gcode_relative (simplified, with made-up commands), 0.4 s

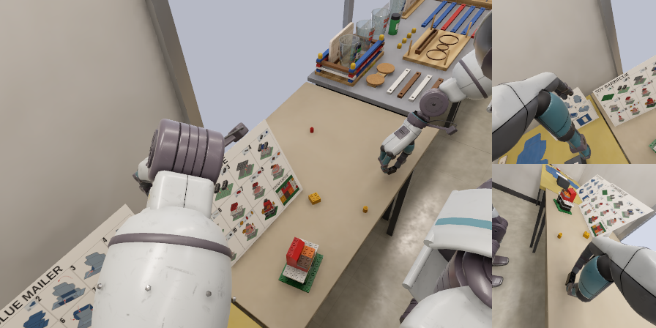R 351 -376 50, 0 3 -100, 51 86 3, 12, tips 21 35 153, 23 82 154, 9 54 85. L 520 328 506, 0 0 -100, -100 0 0, 119, tips 22 14 152, 30 -130 154, 6 -130 154. Base. Camera 109 517 1052, 50 -46 -74, -76 -64 -12

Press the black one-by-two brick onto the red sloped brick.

T1 G91 G1 X13.1 Y79.6 Z76.8 A-0.1 B0.4 C6.4 S0.0
T1 M100 (middle) 0.1 1.0 -3.3
